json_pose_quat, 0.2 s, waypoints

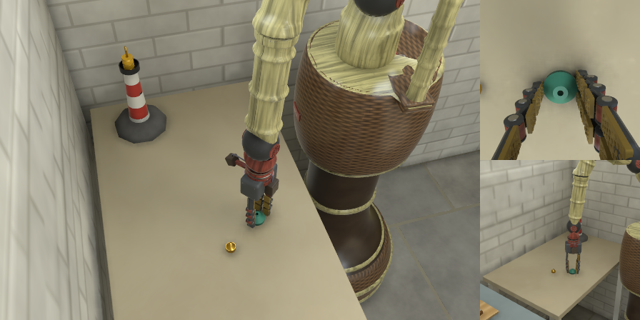R 381 283 23, 0 0 -100, -71 -70 0, 41. Camera 575 983 1086, -13 -64 -76, -98 20 1
{"arm": {"position": [0.381, 0.283, 0.023], "rotation": [0.000, 0.923, -0.384, -0.001], "gripper": 0.041}}

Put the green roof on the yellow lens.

{"arm": {"position": [0.382, 0.283, 0.023], "rotation": [0.001, 0.923, -0.386, -0.001], "gripper": 0.033}}
